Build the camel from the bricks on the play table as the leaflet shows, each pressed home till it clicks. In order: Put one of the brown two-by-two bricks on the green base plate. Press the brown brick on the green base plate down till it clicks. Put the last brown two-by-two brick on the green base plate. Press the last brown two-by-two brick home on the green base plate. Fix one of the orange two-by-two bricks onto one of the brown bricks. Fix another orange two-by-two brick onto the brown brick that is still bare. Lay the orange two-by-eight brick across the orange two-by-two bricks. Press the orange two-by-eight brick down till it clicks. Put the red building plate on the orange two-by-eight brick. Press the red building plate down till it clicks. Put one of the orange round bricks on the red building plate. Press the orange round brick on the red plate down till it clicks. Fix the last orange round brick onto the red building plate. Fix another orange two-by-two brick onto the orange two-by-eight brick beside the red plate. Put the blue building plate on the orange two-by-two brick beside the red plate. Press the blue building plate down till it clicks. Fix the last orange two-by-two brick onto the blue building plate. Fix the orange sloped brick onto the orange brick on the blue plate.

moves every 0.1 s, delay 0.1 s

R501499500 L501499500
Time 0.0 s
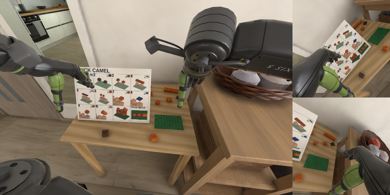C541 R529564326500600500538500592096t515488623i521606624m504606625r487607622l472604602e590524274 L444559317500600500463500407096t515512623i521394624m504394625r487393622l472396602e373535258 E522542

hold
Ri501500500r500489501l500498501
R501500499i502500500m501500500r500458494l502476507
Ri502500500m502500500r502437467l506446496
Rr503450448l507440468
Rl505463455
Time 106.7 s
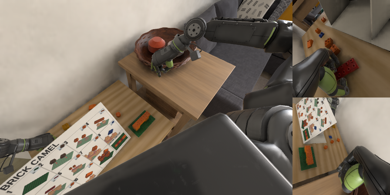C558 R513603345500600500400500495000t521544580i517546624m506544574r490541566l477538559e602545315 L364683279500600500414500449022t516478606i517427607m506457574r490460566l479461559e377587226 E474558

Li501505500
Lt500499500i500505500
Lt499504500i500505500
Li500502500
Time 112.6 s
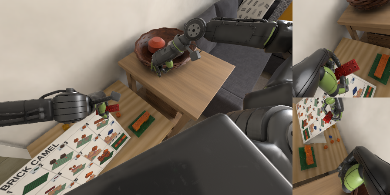C558 R513603345500600500400500495000t521544580i517546624m506544574r490541566l477538559e602545315 L458615304513599494529490405016t517475607i518433608m506455562r490457556l478459551e386552263 E474558

L536537503501483499500e547536532
L532540504501484499500e544538523
L528542505502485499500e541539514
L525545506502486499500e538538508
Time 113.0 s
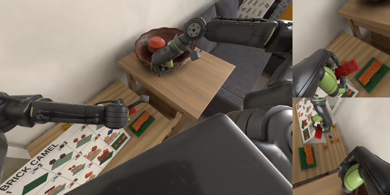C558 R513602345500600500400500495000t521544580i517546624m506544574r490541566l477538559e602545315 L474631307515599498552491415016t517475607i518433608m506455562r490457556l478459551e406568278 E474558

L524545506502487499500
L521542505501488499500e531545492
L517539504501490499500e526550482
L511533502501493499500e519542480
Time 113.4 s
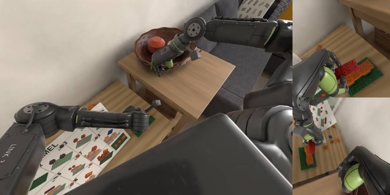C558 R513602345500600500400500495000t521544580i517546624m506544574r490541566l477538559e602544315 L485654310516599503570491429016t517475607i518433608m506455562r490457556l478459551e424592276 E474558

L505524500501496500500e512528484
L501512500e506514492
L500503499
hold
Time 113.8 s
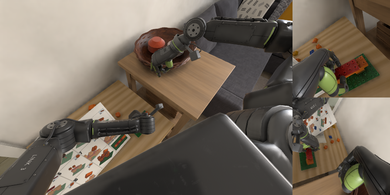C558 R513603345500600500400500495000t521544580i517546624m506544574r490541566l477538559e602544315 L488663311515599505573492432016t517475607i518433608m506455562r490457556l478459551e427599272 E474558

hold
hold
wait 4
L497500498501498500500
L495501498502497500500e500507493
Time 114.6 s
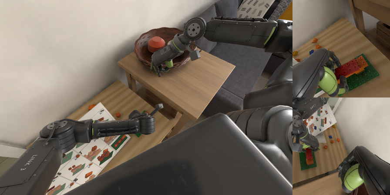C558 R513602345500600500400500495000t521544580i517546624m506544574r490541566l477538559e602544315 L488663311515599505573492433016t517475607i518433608m506455562r490457556l478459551e427599272 E474558

L495502498501497500500e500510491
L495502498501497501500e501509492
L497503498e502508493
L499503498e502508494
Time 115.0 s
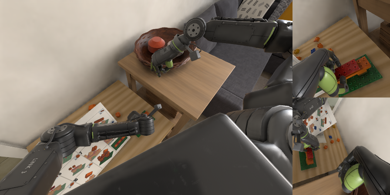C558 R513603345500600500400500495000t521544580i517546624m506544574r490541566l477538559e602544315 L486664311514599508576494436016t517475607i518433608m506455562r490457556l478459551e427604268 E474558

L499503499e502508494
L499503499e502507494
L500503499
L500503498
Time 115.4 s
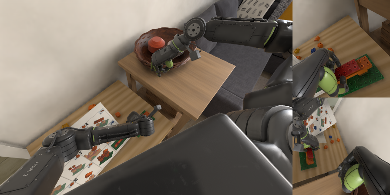C558 R513603345500600500400500495000t521544580i517546624m506544574r490541566l477538559e602544315 L485666311514599508577494436016t517475607i518433608m506455562r490457556l478459551e427606266 E474558

L500501499
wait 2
L500499499t499499499i500503499
L500498499t500500501i500501500
Lt500502500i500498500
Lt500505500i500495500
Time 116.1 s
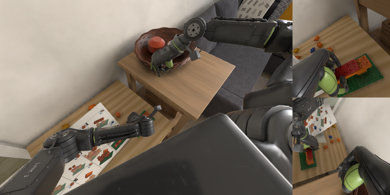C558 R513603345500600500400500495000t521544580i517546624m506544574r490541566l477538559e602544315 L486666311514599508577494436017t516475607i517433608m506455562r490457556l478459551e427606266 E474558

Lt499508500i499490500m500501503r500501502l500501501
L499498499t499506500i499493500m500501506r500502504l500501504
L499496499t500503500r500501503l500501503
L499493499m500500506r500501506l501501505
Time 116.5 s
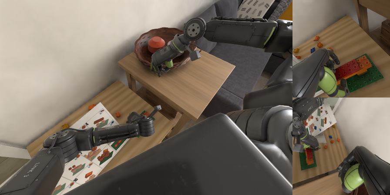C558 R513603345500600500400500495000t521544580i517546624m506544574r490541566l477538559e602544315 L485665311514599508577494436028t515483607i516424608m506456568r490459560l478460554e427606266 E474558

L500489499m500500505l501501504
L500486498m500501505r500501505l501501504
L497484495r500500502
L494484492r500500502
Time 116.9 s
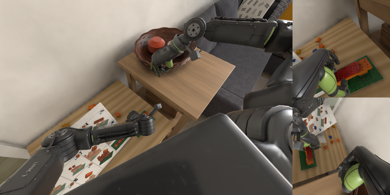C558 R513603345500600500400500495000t521544580i517546624m506544574r490541566l477538559e602544315 L485660310514599508576494436028t516483607i516424608m506457574r490460565l479461559e426605266 E474558

L493483491e492495502
L494484491e493494503
L497490494
L499496497
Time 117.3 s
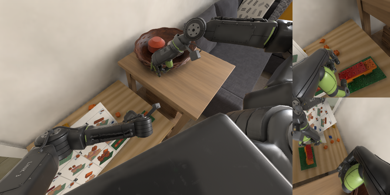C558 R513603345500600500400500495000t521544580i517546624m506544574r490541566l477538559e602544315 L483654307514599508576494436028t516483607i516424608m506457574r490460566l479461559e423603267 E474558

hold
hold
hold
Le500490509
Le499478518
